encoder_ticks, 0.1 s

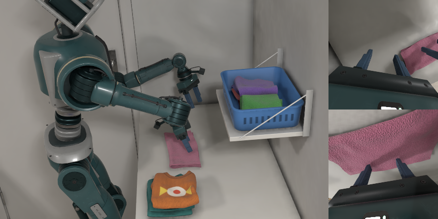R joints 65 12 -107 88 43 -72 -77, 437 -12 790, 34 -6 -94, 19 98 1, 70. L joints 28 14 -13 84 32 -92 -34, 543 184 871, 23 -27 -93, -75 -66 0, 60. Torso joints 466. Base. Camera -25 -1564 1845, 20 85 -48, 96 -27 -8
2782,2181,830,3046,2538,1233,1174,70,2371,2202,1895,3009,2410,1000,1659,60,466,0,0,2048

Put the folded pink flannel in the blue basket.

2778,2179,828,3041,2535,1236,1174,70,2370,2203,1894,3009,2410,1000,1659,60,466,0,0,2048
